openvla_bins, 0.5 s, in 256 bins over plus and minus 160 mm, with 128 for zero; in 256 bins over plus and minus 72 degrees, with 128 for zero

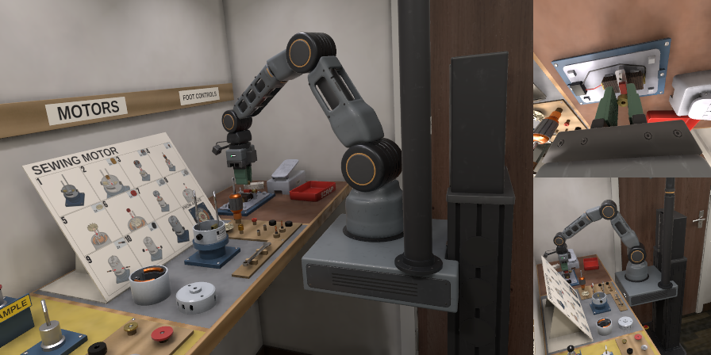R -72 6 1288, 10 97 23, 42 -25 87, 18. Base. Camera 1230, -10 -97 -23

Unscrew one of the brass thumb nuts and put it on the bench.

187 157 106 128 128 128 38 128 128 128
